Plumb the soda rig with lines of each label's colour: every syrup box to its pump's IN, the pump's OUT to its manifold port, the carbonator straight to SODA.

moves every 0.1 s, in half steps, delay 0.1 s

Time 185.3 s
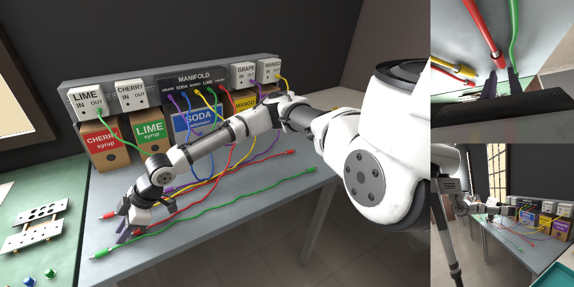C532 R429621332441577474541500409024e544554381

R549500514
R546500517
R541504518
R531508514
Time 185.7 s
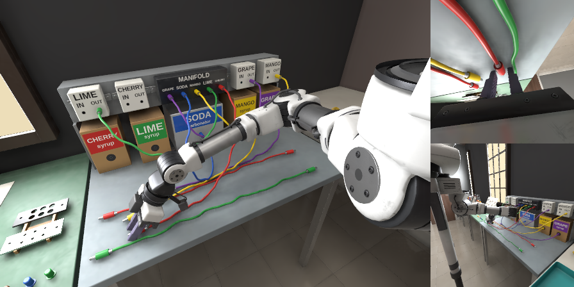C532 R437621334441577474541500409024e553554381

R519508508e521492502
hold
R506506502499500497476
hold
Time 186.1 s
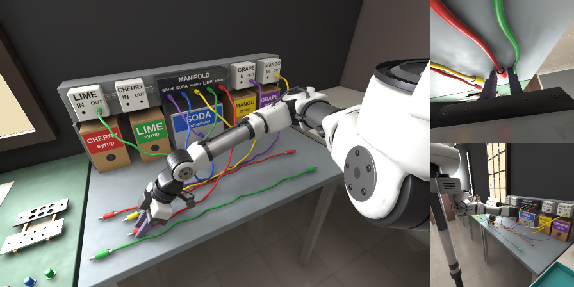C532 R441621336440576474541500409024e557553381

hold
hold
hold
hold
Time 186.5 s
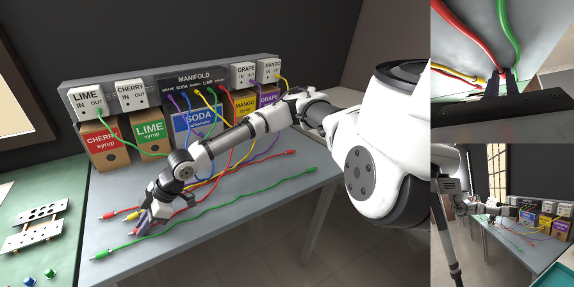C532 R441621337441576474541500409014e557553382

hold
hold
R502468497
R501428498501504498500
R493394514501518498500e507444507
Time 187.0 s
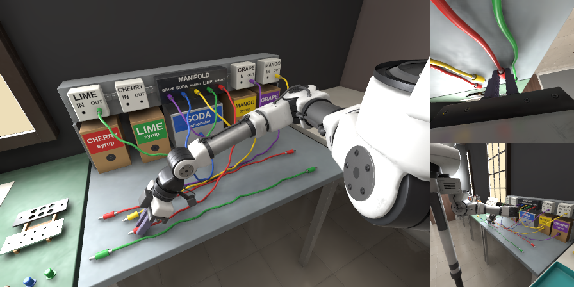C532 R442617336441576474541500409014e558552382

R486386534500532500500e507446505
R479382559500548500500e505448503
R476384578500560500500e499446504
R477386591502568501500e492442502
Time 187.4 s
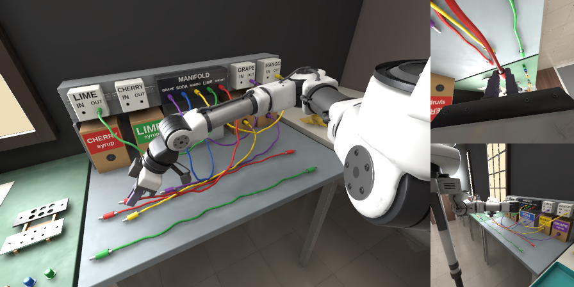C532 R439594344437577489516500401014e559541383

R481392599502574501500e483442500
R487402605502576501500e477444499
R492412611502578501500e466444496
R499430615500578500500e463448494
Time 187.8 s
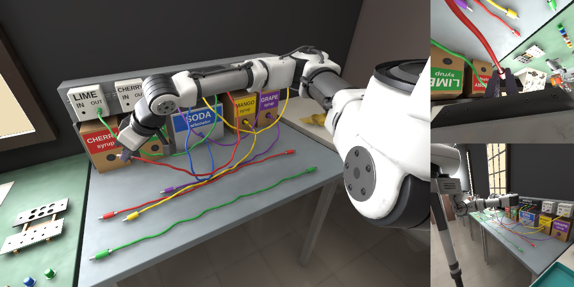C532 R436573364440577521467500406014e556529383

R503442620500578500500e461452493
R505456624502576501500e457462492
R505470627502572501500e454472493
R504484622501558498500e457488495
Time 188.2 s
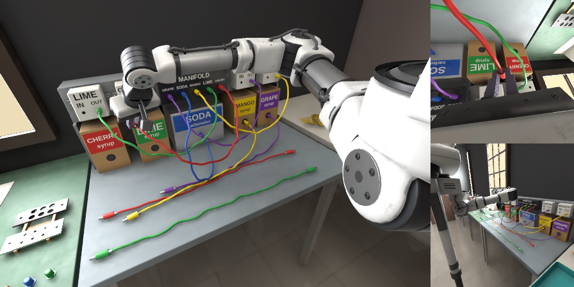C532 R436562389459577549423500436014e549520381

R500498607501542498500e463500497
R492508586500524500500e472506498
R485512565
R488510538
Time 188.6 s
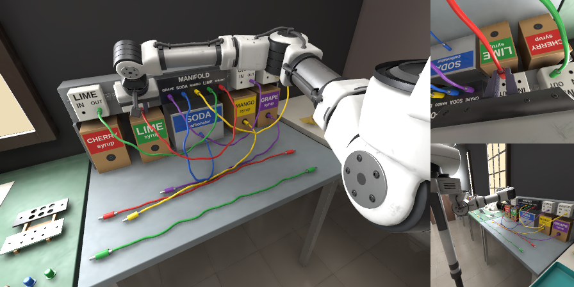C532 R436561409473577558409500459014e541519381

hold
hold
hold
hold
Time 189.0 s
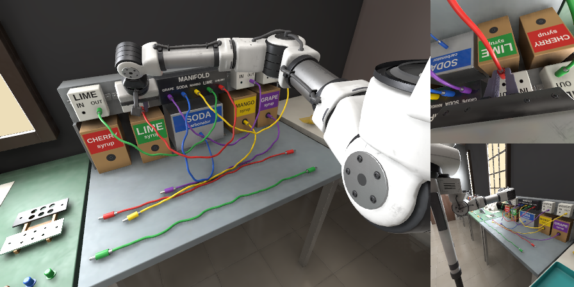C532 R435562412473577558409500458014e540520381

R500490514
R501480527
R497482532
R492494529
R489500524
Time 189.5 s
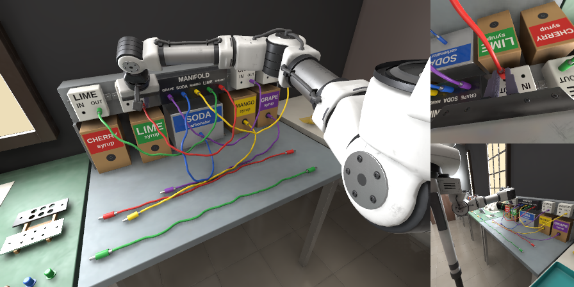C532 R435559417473577558409500458014e540519380

R490500522
R493500514
Re494494498
hold
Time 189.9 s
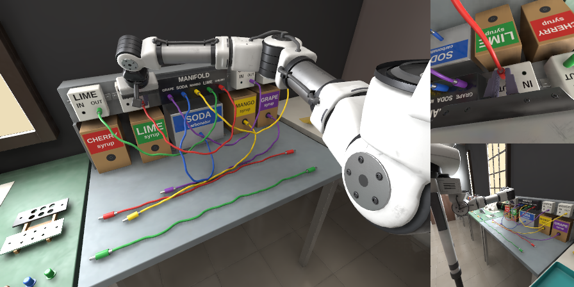C532 R433559420473577558409500458014e538521380

hold
R495502511
R491504520
R486504527
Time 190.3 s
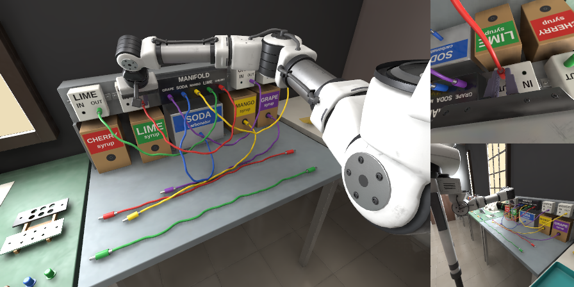C532 R433559421473577558409500458014e537520380

R486506531
R488504525498500499500
R488502525496500499500
R489502524497500501500
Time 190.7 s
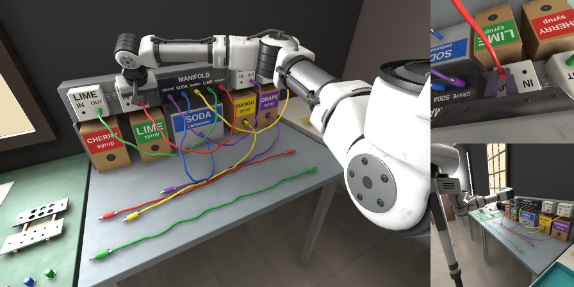C532 R432559422475579556409501458014e535520380

hold
hold
R495502511512500508500
R500502500516500508500
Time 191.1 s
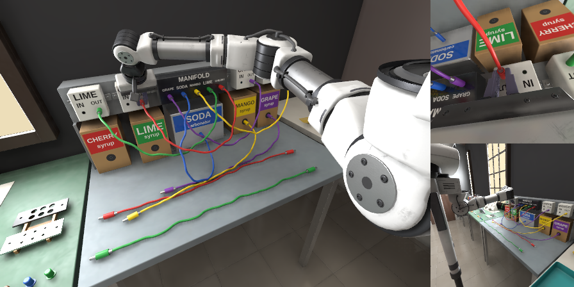C532 R432559422476582553409501458014e534520380

R502500497
R501500498505500503500
hold
hold
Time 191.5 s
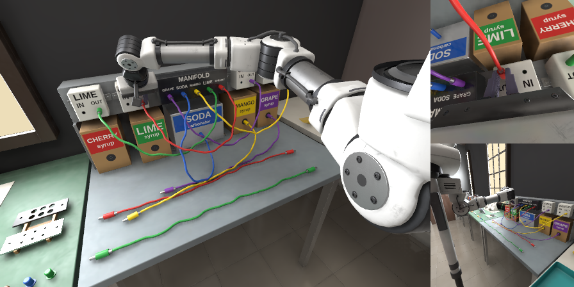C532 R432559422473577558409500458014e537520380

R499500497500500500515
hold
hold
hold
hold
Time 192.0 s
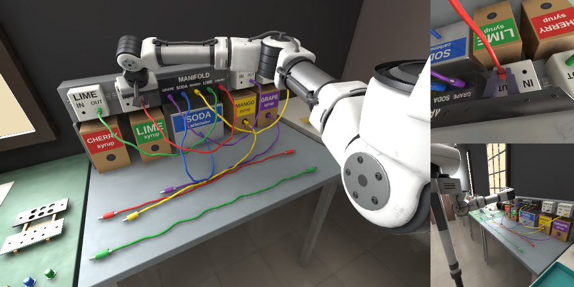C532 R432560422473577558409500458024e537521380

hold
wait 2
R510472478500498500500e514476497
R522452454500494500500e528466498
R533468423498482499500e550474501
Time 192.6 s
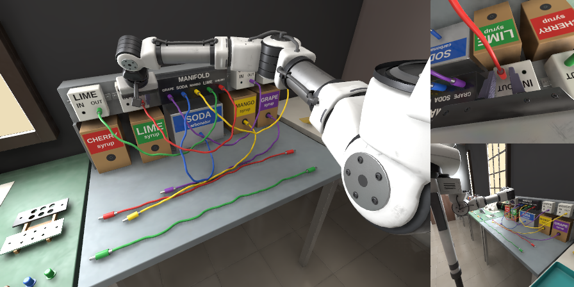C532 R433558420473577558409500458029e538519380

R537510404493466495500e566500506
R534546390492452494500e574522509
R531564383491442492500e571540510
R526578377491436492500e560548507
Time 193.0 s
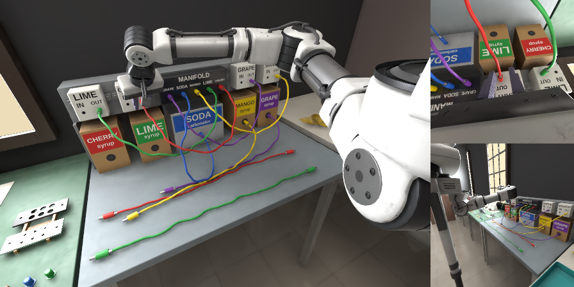C532 R438556405465578551417500444029e550517381

R517582379492430490500e547550506
R506588385492426490500e528554505
R496590393493424488500e507554505
R484594402495424487500e482556505
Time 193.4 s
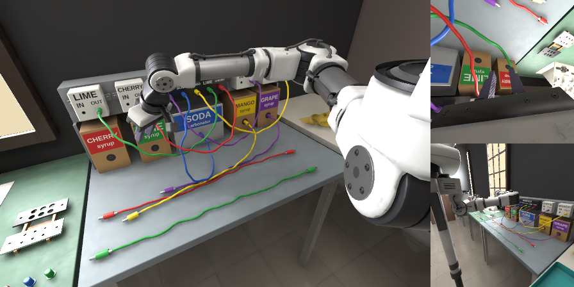C532 R443570381451583529450501413029e559527382

R474594410495426487500e461552505
R465594416497426486500e443550502
R459594419499426487500e428546499
R453590417503424488500e408546493
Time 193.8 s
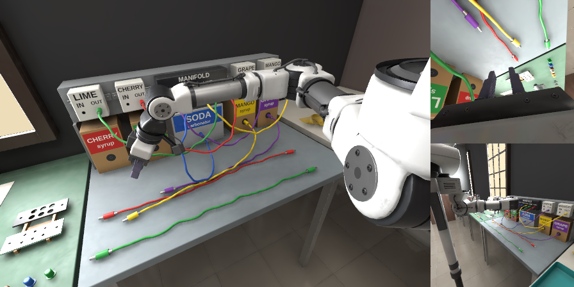C532 R438592360453588497506500400029e553538383

R452582421502430489500e404542488
R467550449502454494500
hold
R500500500
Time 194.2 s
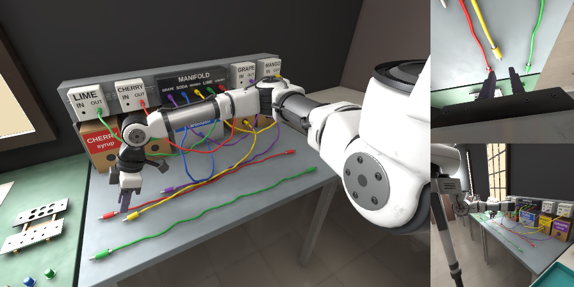C532 R429607345465591479549499413029e536545381

hold
hold
R506522509490498518500
R513542516479496534500
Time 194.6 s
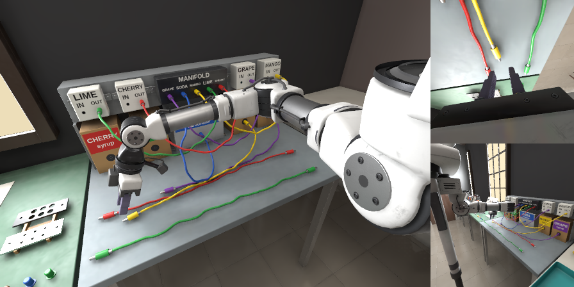C532 R429608345465591479550500414029e536546381

R516554518477496537500
R511548512484496528500e565576484
R505542506493498514500
R502536504497500505471
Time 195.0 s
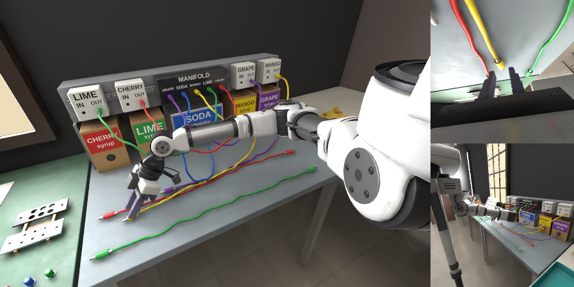C532 R432617348447578467553500415029e551563379

R502522501
R500510500500500500500
hold
R501504498
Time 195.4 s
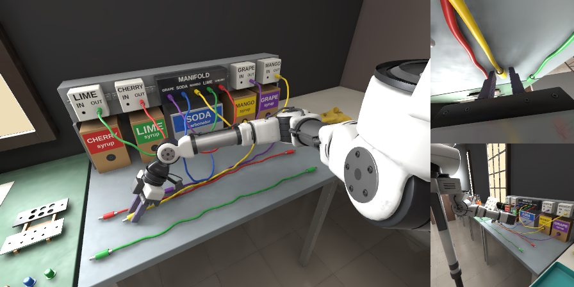C532 R432621349445576466553500415024e553566378

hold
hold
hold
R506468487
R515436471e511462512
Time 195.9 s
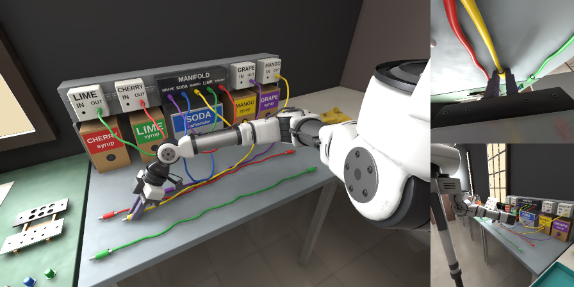C532 R432621349445576466553500415014e553566378

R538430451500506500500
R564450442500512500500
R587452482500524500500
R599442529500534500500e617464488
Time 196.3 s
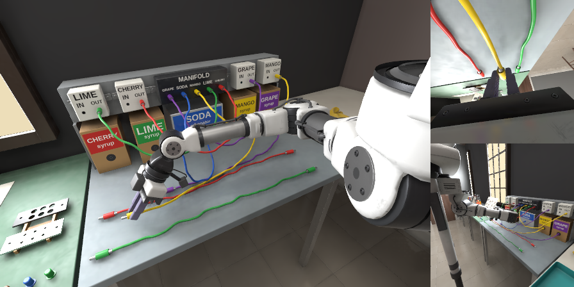C532 R439610340444577468549500413016e559560380

R608440537500536500500
R610444520498534499500
R609446528498528499500
R608442554500524500500e627462441
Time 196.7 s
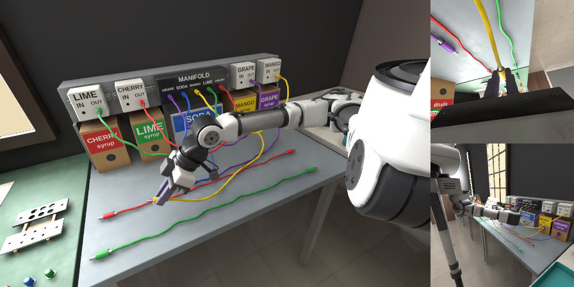C532 R460598344438576482528500404014e584554376

R608442572500520500500e625456430
R609442574501520498500e616460422
R611446571499520497500e611472411
R616448567498520499500e602478400
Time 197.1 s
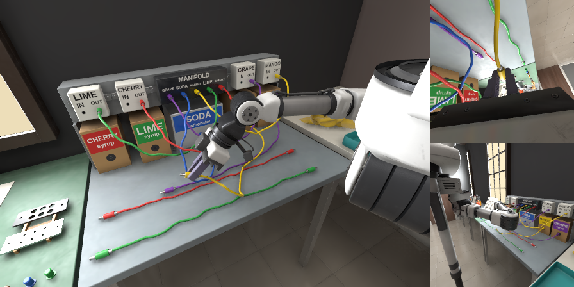C532 R482586357436576492512500401014e609547362

R618452568500522500500e595484393
R617456573500528500500e579488394
R614460581500534500500e562490402
R613464587500540500500e549488410
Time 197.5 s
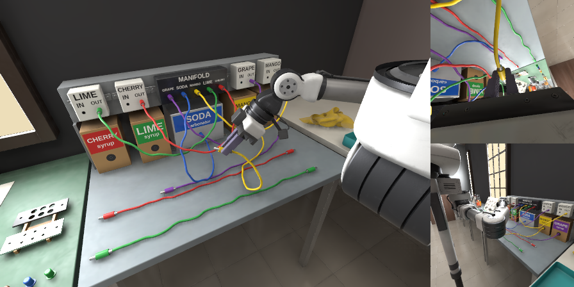C532 R506577370436576503496500400014e628543342

R611468593501542498500e536488426
R610472594501542498500e528488437
R607474599500542500500e516484455
R601476603500542500500e512480472
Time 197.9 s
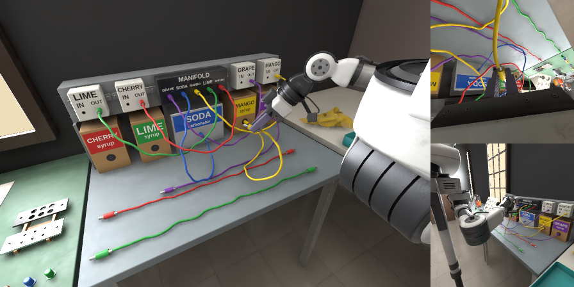C532 R529570388439577521468500405014e637541326

R589478614500544500500e503470499
R577482625501544498500e493472522
R563478635501544498500e482464544
R557484636501544498500e477472555
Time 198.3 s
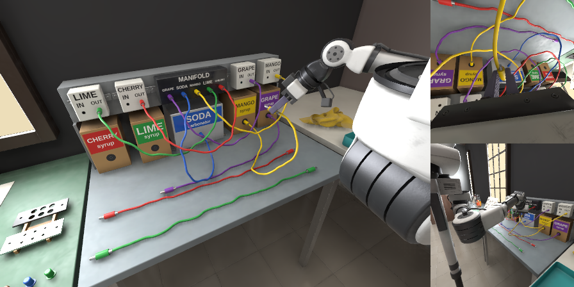C532 R547565411448577537442499419014e637536324

R551484639501542498500e470470565
R548484639503542499500e465464566
R542490637503540499500e458474573
R534492635503536499500e451480575
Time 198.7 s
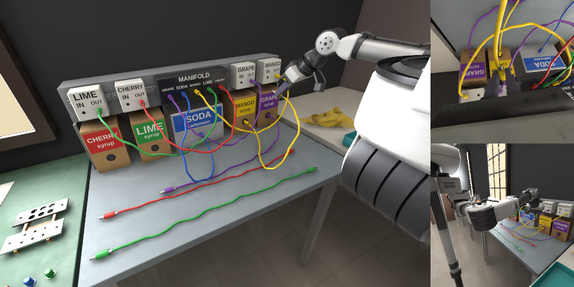C532 R559562438461577550421499439014e632530336

R522494624501528498500e446482575
R510502606501520498500e445492569
R495504586501512498500e449500560
R484510566e455506552
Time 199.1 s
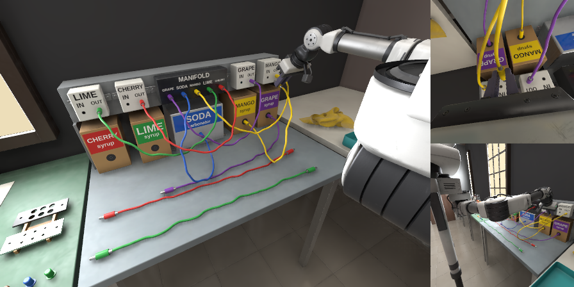C532 R564560463472577557410500456014e622527350

R484508538e471504531
R490504515e489502509
hold
hold
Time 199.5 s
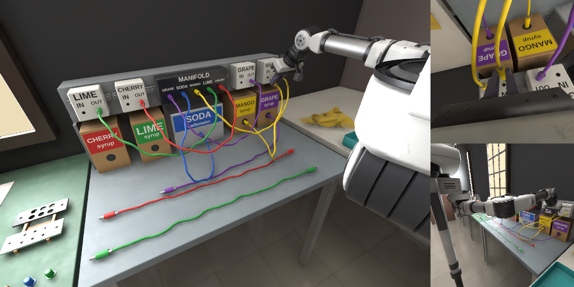C532 R562562472474577558409500459014e615528357

hold
hold
hold
R500502500481500492500
R500504500462500484500
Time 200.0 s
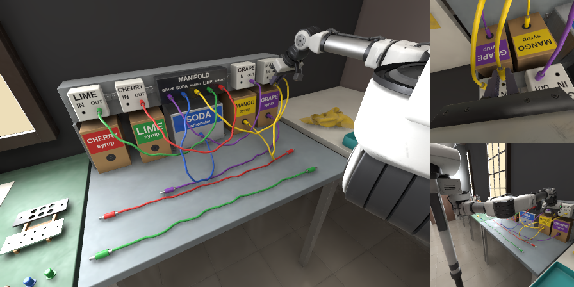C532 R562562472474577558409500458014e615528357

R497500501454500478500
R497500501457500478500
R498496499471500485500e432470539
hold
